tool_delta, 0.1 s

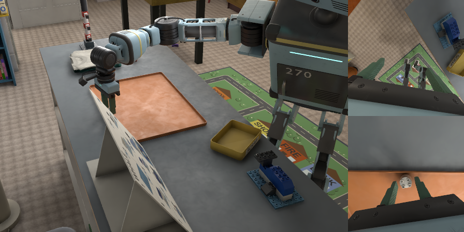R -248 749 1199, 0 100 -1, -60 1 80, 45. L 543 545 837, 0 100 0, -89 0 46, 110. Base. Camera 780, 0 55 84, 100 0 0

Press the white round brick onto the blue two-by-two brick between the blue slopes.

R500500504500500500500 L500500500 B500500500
